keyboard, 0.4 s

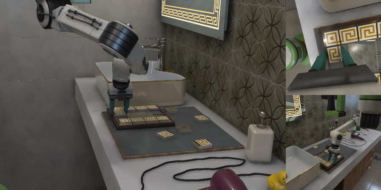R -89 503 1543, -8 95 30, 97 0 25, 49. Base. Camera 1349, 1 27 96, 100 -3 0

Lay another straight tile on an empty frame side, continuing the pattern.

> z21
